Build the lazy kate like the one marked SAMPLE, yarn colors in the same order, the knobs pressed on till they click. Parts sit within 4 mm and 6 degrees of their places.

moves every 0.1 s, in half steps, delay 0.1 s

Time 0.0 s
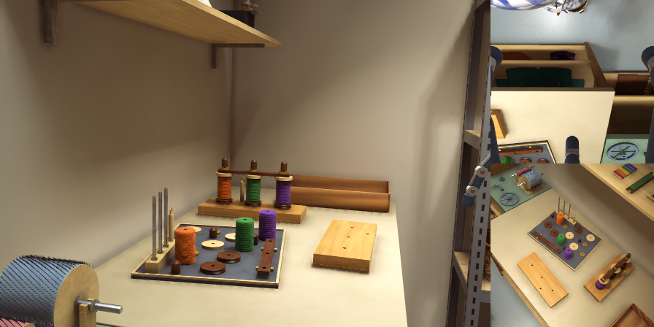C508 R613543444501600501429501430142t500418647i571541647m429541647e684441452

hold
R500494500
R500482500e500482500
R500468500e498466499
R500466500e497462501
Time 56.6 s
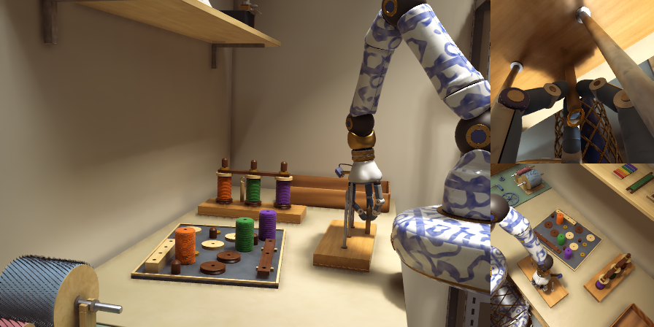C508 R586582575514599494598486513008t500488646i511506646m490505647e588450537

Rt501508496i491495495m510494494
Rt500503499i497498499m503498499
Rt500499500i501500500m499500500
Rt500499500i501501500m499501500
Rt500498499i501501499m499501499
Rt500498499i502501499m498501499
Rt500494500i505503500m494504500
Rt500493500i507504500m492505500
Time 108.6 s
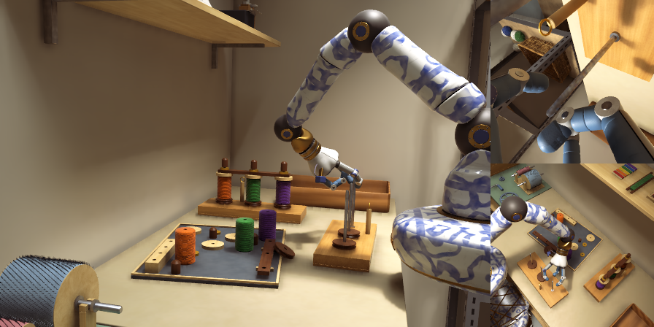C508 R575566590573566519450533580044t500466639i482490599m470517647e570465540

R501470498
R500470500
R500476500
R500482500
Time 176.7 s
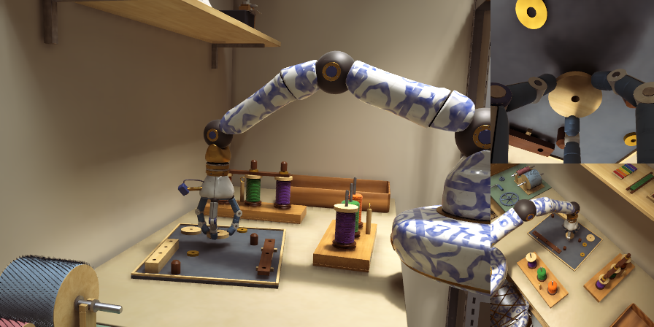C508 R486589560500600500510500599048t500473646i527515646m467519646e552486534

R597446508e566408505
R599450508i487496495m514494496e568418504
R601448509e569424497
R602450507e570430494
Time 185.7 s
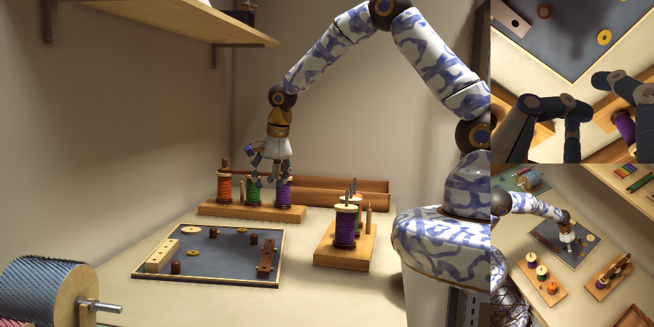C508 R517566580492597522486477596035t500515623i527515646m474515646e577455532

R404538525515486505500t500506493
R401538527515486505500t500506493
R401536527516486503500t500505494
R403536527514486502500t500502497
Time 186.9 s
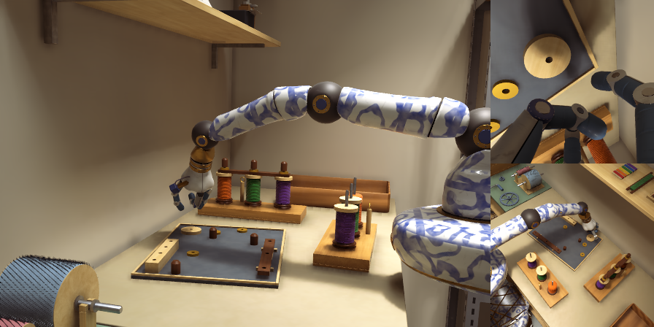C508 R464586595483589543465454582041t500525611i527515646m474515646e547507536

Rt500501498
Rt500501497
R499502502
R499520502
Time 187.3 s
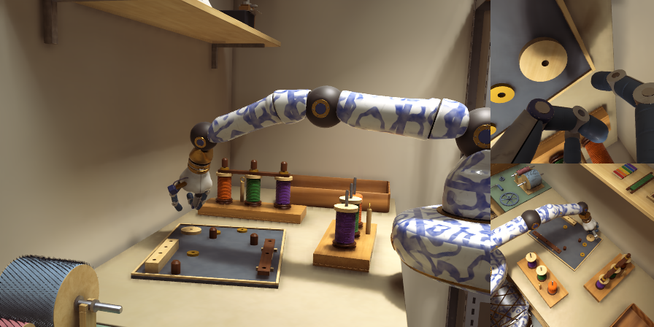C508 R464586595482588543465453581042t500525608i527515646m474515646e546508536

R500540500t500500498
R500552500
R500552500500498500500t500501499
R500542500t500501501
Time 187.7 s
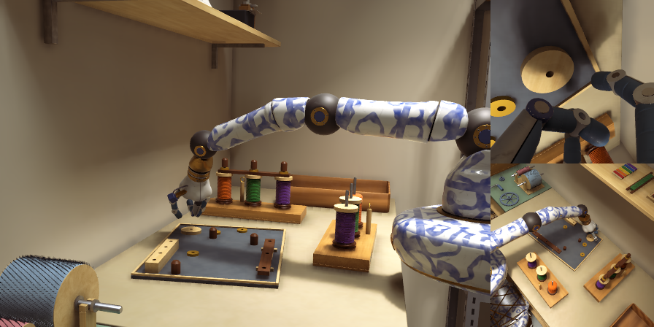C508 R464593595482588543465453581042t500526605i527515646m474515646e546514536

R500530500t500501502
R500516500t500500502
R501504498
R504500491t500500501i499500500
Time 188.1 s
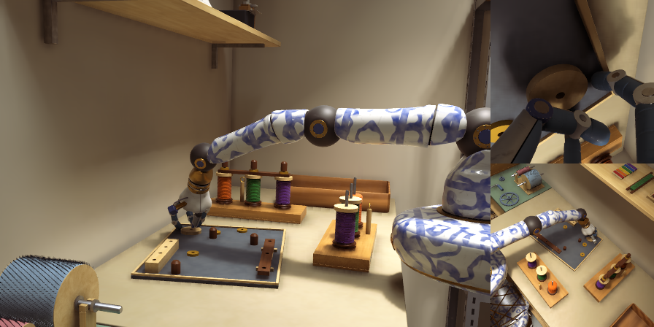C508 R463600595482588543464453581043t500527607i527515646m474515646e546519537

R506500481t500500499
R509500474i499498501m500498501
R510500472t500500499m500497500
R508500471t500500501i499497500m501496500
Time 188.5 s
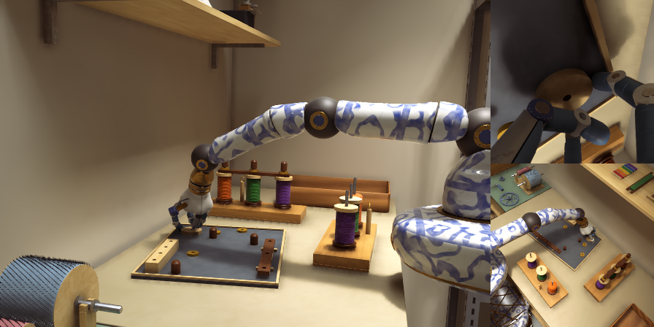C508 R465600592482588543464453581043t500527606i526516647m474516647e545513534

R507502468i499496499m501495499
R507502468i500495499m502495499
R507502468i502496499
R507502468t500500499i503497499m502495498
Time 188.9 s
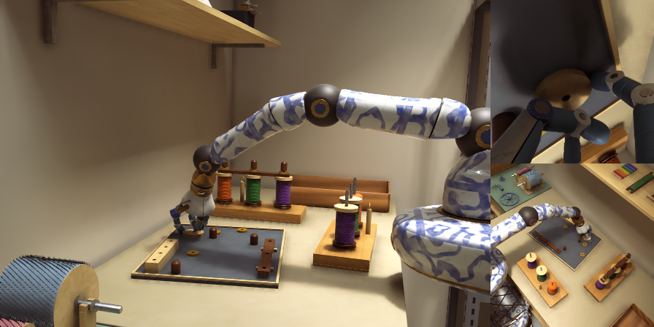C508 R466600586482588544464453581042t500527607i525515647m474515647e544507530

R507502468i503498499
R507502468
R507502468e501482487
R506502467t500500501i497503501m498503501
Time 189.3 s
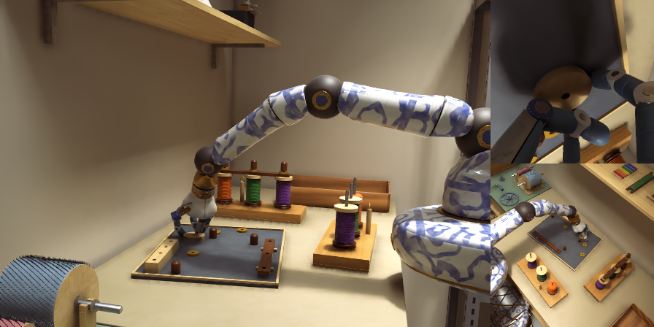C508 R468600579482588544464453581041t500527606i528514646m475513646e544502526

R507502468i495503501m498504501
R507502468i495503501m498505502
R507500468t500500499i496500500
R507500470i498497500m500499501
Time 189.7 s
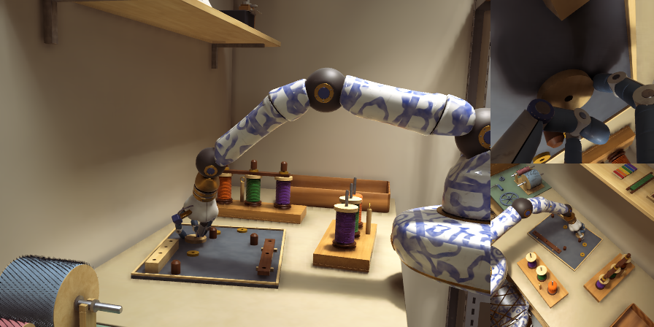C508 R469600572482588543464453581044t500527607i524518647m473518647e544498521

R507500470i501494500m501495500
R506500472t500500501i502495499m503492499
R504502476i504496499m503492498
R502502486i505497499m503492498
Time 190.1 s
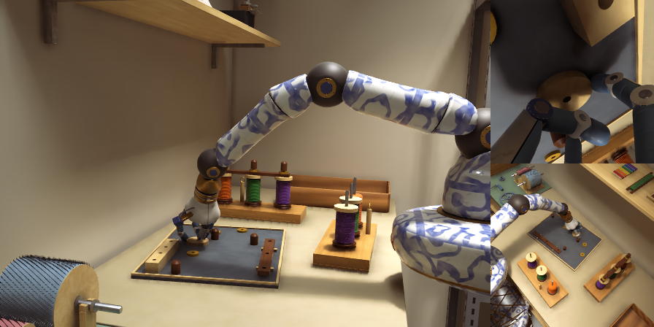C508 R471600567482588543464453581042t500527606i524516647m473517648e544496518

R502502495i505498499
R501502498t500500499i505499500
Ri503501501
R498500499
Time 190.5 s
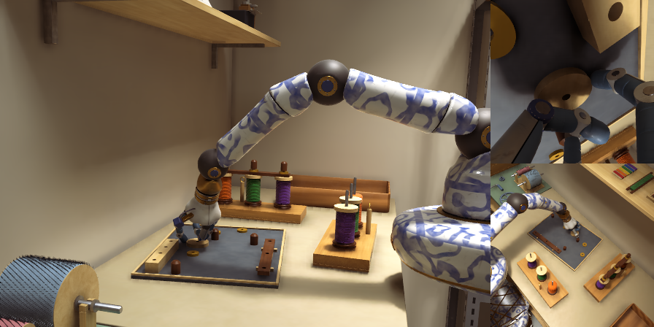C508 R471600565482588544464453581043t500527607i529513646m475515647e544495516

R500484500
R499466502t500500501i496501500m499502500
R498448504i496501500
R498444504m498505501
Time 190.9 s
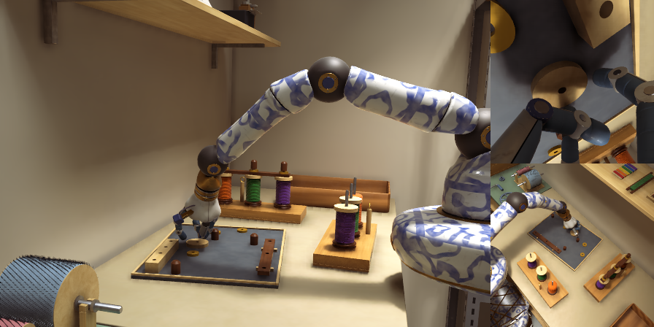C508 R471596565482588543464453581042t500527607i530515647m475511646e545492516

R501452503t500500499
R501468503
R499486502
Rt500500501
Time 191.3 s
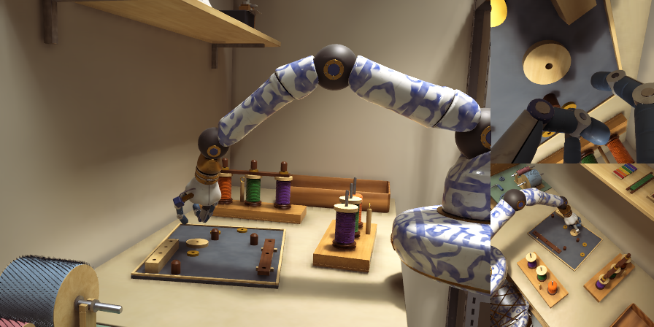C508 R471587565482588543464453581043t500527607i526515647m474515647e547486517

R500500500
hold
R502498501498502499500t500487518i493496500m507496500
R500498500494506499500t500451538i498499500m502499500
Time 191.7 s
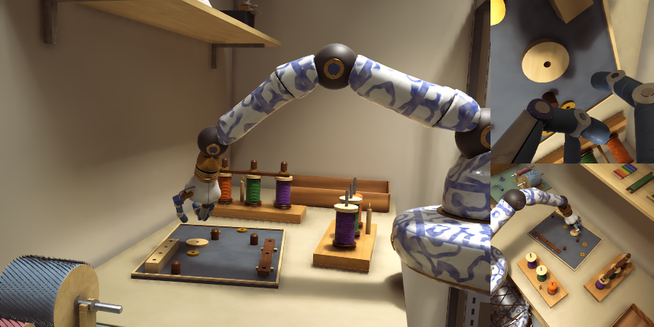C508 R471586565482588543464453581043t500527608i526515647m474515647e547486517

R501496498488508501500t500443536i504502500m496502500
R501494498482512501500t500450522i511506500m489506500
R502492496478516499500t500472505i512507500m488507500
R502496496476520496500t500486500
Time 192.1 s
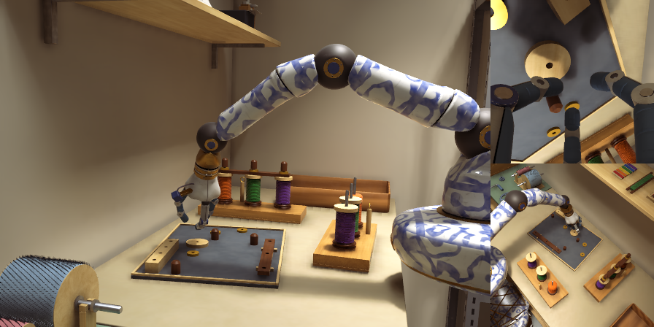C508 R471586565484591537469459586044t500474646i527516647m472516647e548486520

R501496498474520495500t500493499
R501498498473522497500t500495500i502501500
R502500496474522495500
R500504496475522493500
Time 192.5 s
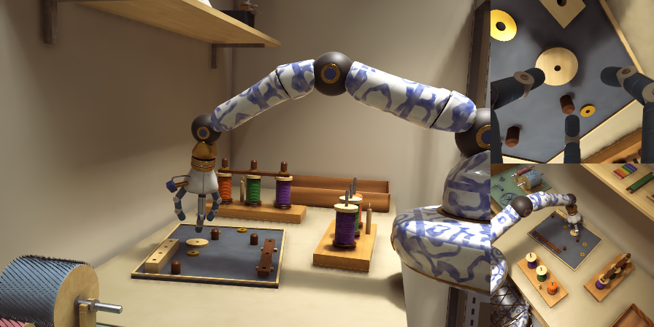C508 R471585564491597522482477596066t500460646i536521647m464521647e548490528

R501510498475520493500
R501518498478518495500
R501520498483516495500
R501516498489512495500
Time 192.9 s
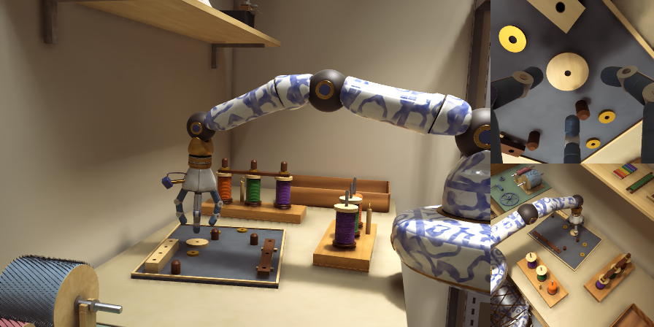C508 R472587563498600506496494600067t500458646i536521647m464521647e547500533

R500510500493506497500
R500504500496502498500
hold
hold
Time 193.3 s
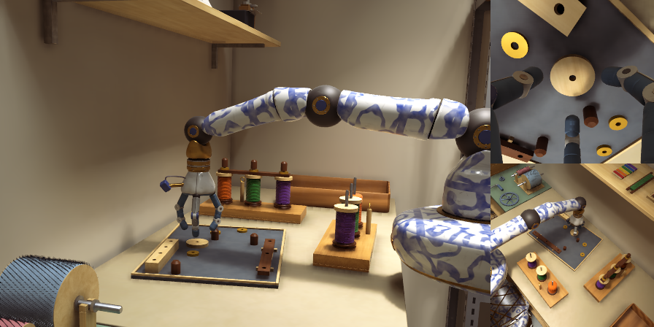C508 R472590562501600500502500600067t500458646i536521647m464521647e546508535

hold
R500512500
R500524500
R498534499
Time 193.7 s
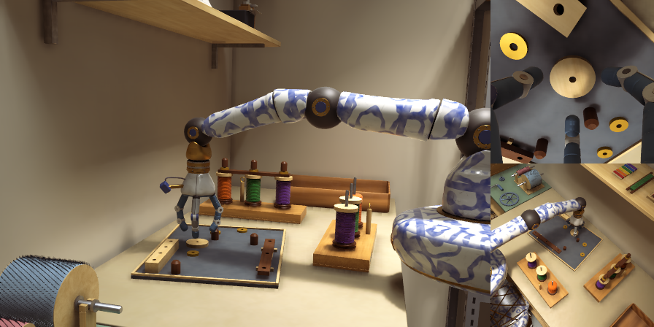C508 R472591562501600500502500600067t500458646i536521647m464521647e546509535

R498536499
R500530500
R499520502
hold
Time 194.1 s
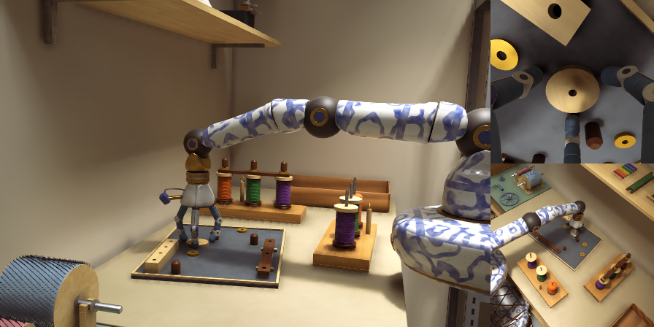C508 R472598562501600500502500600067t500458646i536521647m464521647e545514535

hold
R500504500i501501500
Rm500501500
hold
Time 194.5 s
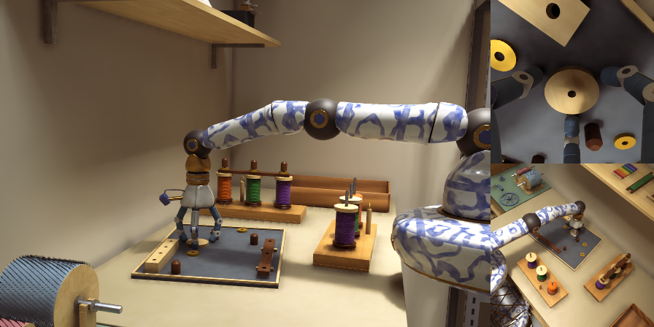C508 R472598562501600500502500600067t500458646i536520647m464521647e545515535

Rt500502500i498499500m503499500
R500504500t500505500i496498500m504498500
hold
Rt500505500i496498500
Rt500505500i495498500m505498500
Rt500505500
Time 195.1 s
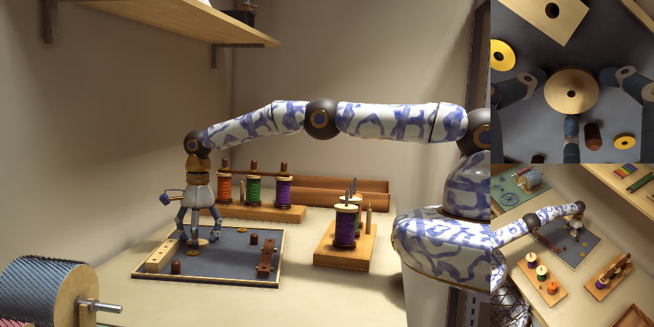C508 R472598563501600500502500600063t500463646i534519647m464520647e545515535

Rt500505500i495498500m501501500
Rt500505500i495497500
Rt500505500
Rt500505500i495497500
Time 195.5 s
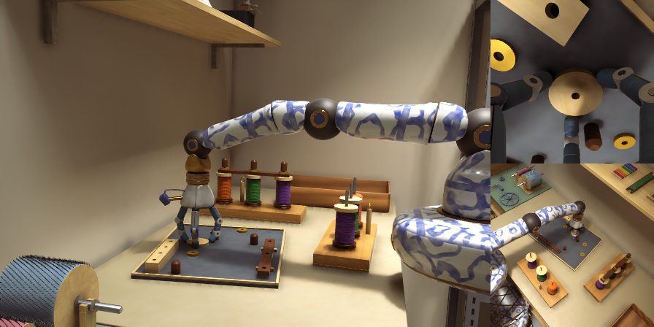C508 R472598562501600500502500600057t500469646i532519647m463520647e545515535

Rt500505500m501501500
Rt500501500i498498499m502500500
Rt500503499i494495498m507497499
Rt500506497i489492496m512494497
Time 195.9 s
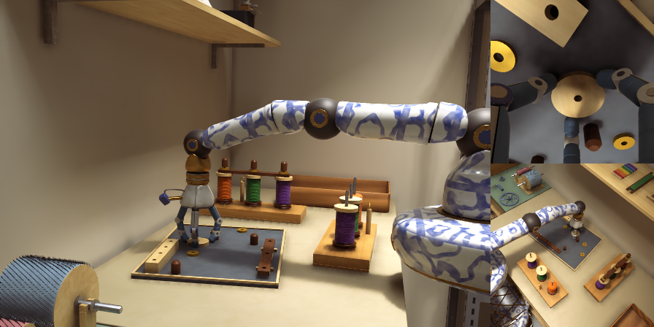C508 R471598562500600500502500600054t500473647i531519647m463520647e545515535

R501502498t500509496i486492495m514492496
R501484498i489495497m514492497
R504462500i490497497
R525440507m513491497
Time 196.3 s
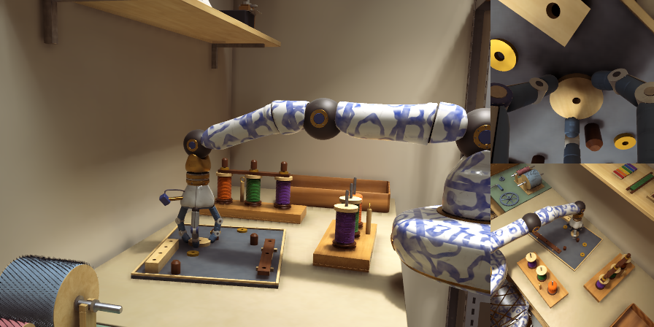C508 R472597562501600500502500600049t500475645i528515646m465520646e545514535

R549432513i489497497
R574438520
R592450525
R598458525
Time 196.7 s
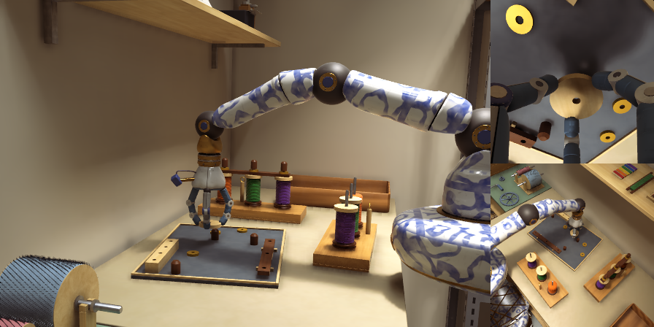C508 R481585565500600500502500600049t500475645i527515646m465520646e551491537

R600458526e563408517
R598460525e563420515
R600460526i489498497e564428508
R598460525e565436502
